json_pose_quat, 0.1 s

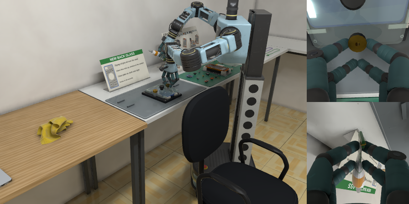R 466 -139 152, 44 16 -88, -40 92 -4, 0, tips 19 -4 129, 19 10 129, -19 13 129, -19 -11 130. L 388 124 52, 0 0 -100, 76 -65 0, 21, tips 19 18 131, 19 -19 131, -19 -7 127, -19 7 127. Base. Camera 301 1733 685, 11 -90 -43, -99 -12 0
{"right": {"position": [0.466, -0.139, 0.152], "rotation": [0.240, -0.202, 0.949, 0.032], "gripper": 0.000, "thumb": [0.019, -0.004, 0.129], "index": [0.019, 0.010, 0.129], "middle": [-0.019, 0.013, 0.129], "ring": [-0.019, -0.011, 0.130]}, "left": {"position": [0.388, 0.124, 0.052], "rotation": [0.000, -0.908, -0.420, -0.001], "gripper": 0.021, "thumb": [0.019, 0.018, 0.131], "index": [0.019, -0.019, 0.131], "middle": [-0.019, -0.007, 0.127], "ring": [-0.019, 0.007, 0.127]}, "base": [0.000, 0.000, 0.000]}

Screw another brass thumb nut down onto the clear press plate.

{"right": {"position": [0.466, -0.138, 0.152], "thumb": [0.019, 0.006, 0.124], "index": [0.020, -0.006, 0.122], "middle": [-0.018, -0.006, 0.120], "ring": [-0.019, 0.008, 0.121]}, "left": {"position": [0.382, 0.136, 0.052], "rotation": [0.000, -0.997, -0.071, 0.000], "gripper": 0.006, "thumb": [0.019, 0.013, 0.129], "index": [0.019, -0.008, 0.128], "middle": [-0.019, -0.009, 0.128], "ring": [-0.019, 0.009, 0.128]}}
